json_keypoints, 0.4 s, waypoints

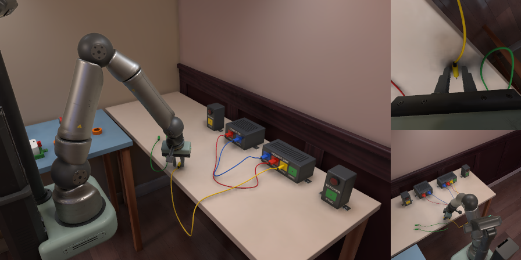R 449 21 17, 23 26 -94, -75 66 0, 22. Camera -64 -844 698, 50 73 -46, 82 -57 -1
{"arm": {"points": [421.3, -9.5, 129.6, 464.6, 7.4, 17.0, 432.6, 35.2, 16.8]}}

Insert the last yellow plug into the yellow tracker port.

{"arm": {"points": [421.2, -9.4, 125.6, 464.5, 7.4, 13.0, 432.6, 35.2, 12.8]}}
